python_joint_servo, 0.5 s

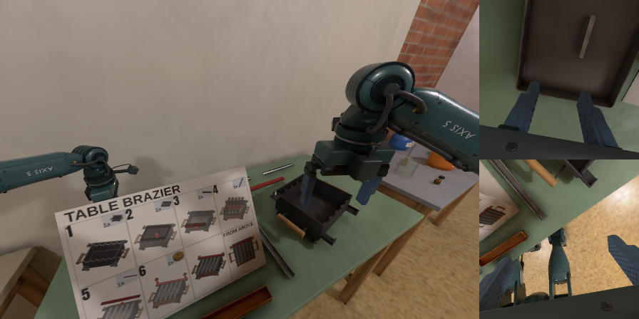R joints 95 51 -63 118 -71 115 -109, 359 -211 281, 0 0 -100, 0 -100 0, 110. L joints 102 52 -115 74 -78 78 -46, 534 391 93, -1 0 -100, -90 -44 1, 45. Torso joints 352. Base. Camera 120 -4 507, 88 -5 -48, -5 -100 0
right.servo_j([1.665, 0.898, -1.107, 2.057, -1.243, 2.009, -1.894])
right.gripper.move(0.110)
left.servo_j([1.785, 0.913, -2.010, 1.284, -1.366, 1.364, -0.797])
left.gripper.move(0.045)
torso.move(0.352)
base.move(0.000, 0.000, 0.000)

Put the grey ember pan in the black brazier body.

left.servo_j([1.804, 0.840, -1.982, 1.323, -1.358, 1.393, -0.677])
left.gripper.move(0.050)
